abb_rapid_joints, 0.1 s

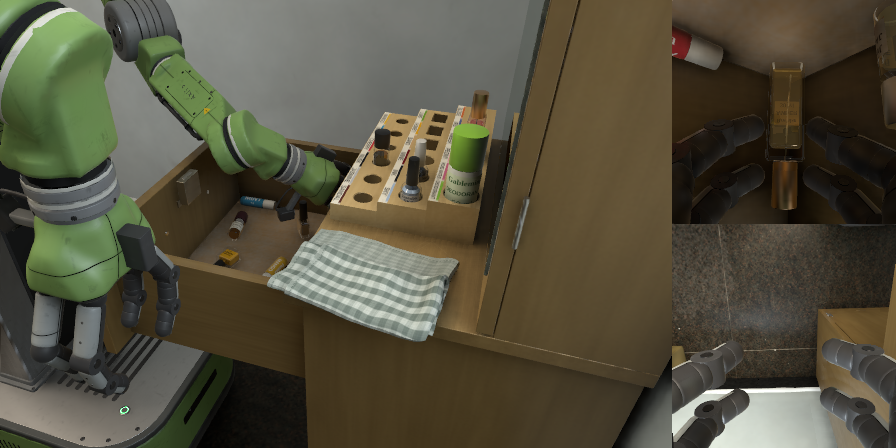R joints 24 -15 66 62 120 148 6, 451 -363 207, 0 0 -100, 0 100 0, 50, tips 18 -33 147, 18 33 147, -18 33 147, -18 -33 147. L joints -32 -15 42 51 -36 -79 22, 547 133 80, 66 51 -56, -61 79 -1, 26, tips 18 21 147, 18 -21 147, -18 -21 147, -18 21 147. Torso joints 614. Base. Camera 725 -613 564, -24 78 -57, 95 30 1
T_ROB_R: MoveAbsJ [23.9,-14.9,65.8,61.8,119.7,148.0,5.9], vmax, fine, tool0;
T_ROB_R: g_MoveTo 49.9;
T_ROB_R: Set_thumb [18.4,-33.2,146.6];
T_ROB_R: Set_index [18.4,32.7,146.8];
T_ROB_R: Set_middle [-18.4,32.7,146.8];
T_ROB_R: Set_ring [-18.4,-32.7,146.8];
T_ROB_L: MoveAbsJ [-32.4,-14.8,41.8,51.0,-35.7,-78.9,22.0], vmax, fine, tool0;
T_ROB_L: g_MoveTo 26.2;
T_ROB_L: Set_thumb [18.0,21.4,146.9];
T_ROB_L: Set_index [18.4,-20.8,146.6];
T_ROB_L: Set_middle [-18.4,-20.9,146.7];
T_ROB_L: Set_ring [-18.4,21.4,146.7];
Set_torso [614.3];
Set_base [0.0,0.0,0.0];

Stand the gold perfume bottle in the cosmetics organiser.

T_ROB_R: g_MoveTo 50.3;
T_ROB_R: Set_thumb [18.4,-33.9,146.2];
T_ROB_R: Set_index [18.4,33.1,146.9];
T_ROB_R: Set_middle [-18.4,33.1,146.9];
T_ROB_R: Set_ring [-18.4,-33.0,146.9];
T_ROB_L: MoveAbsJ [-31.0,-14.1,41.2,50.5,-36.5,-76.7,20.6], vmax, fine, tool0;
T_ROB_L: g_MoveTo 26.9;
T_ROB_L: Set_thumb [18.0,21.6,147.0];
T_ROB_L: Set_index [18.4,-21.3,146.8];
T_ROB_L: Set_middle [-18.4,-21.1,146.6];
T_ROB_L: Set_ring [-18.4,22.0,146.6];
Set_base [-0.1,0.1,0.0];
